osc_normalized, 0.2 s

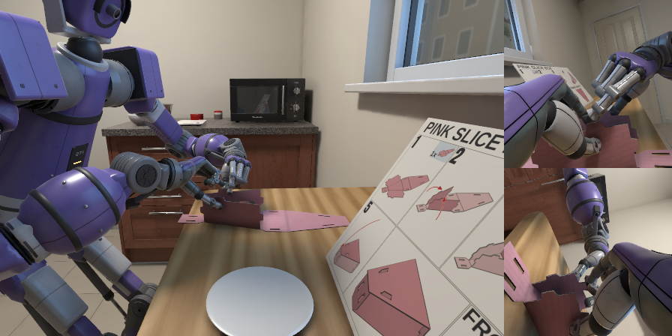R 394 24 72, 65 39 -65, -15 91 39, 41, tips 15 7 124, 15 84 126, 6 43 75, -9 31 73. L 407 52 62, -2 -74 -67, -51 59 -63, 13, tips 15 -27 125, 15 -65 125, 6 -44 74, -9 -31 73. Base. Camera 594 -600 310, -18 95 -26, 98 18 -1

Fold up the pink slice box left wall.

[0.003, 0.025, 0.000, -0.001, -0.002, 0.007, 0.18, 0.000, 0.000, 0.000, 0.000, 0.000, 0.000, 0.000, 0.000, 0.000, 0.000, 0.000, 0.000, 0.007, -0.019, 0.000, 0.000, 0.000, 0.000, 0.75, 0.000, 0.000, 0.000, 0.000, 0.000, 0.000, 0.000, 0.000, 0.000, 0.000, 0.000, 0.000, 0.000, 0.000, 0.000]
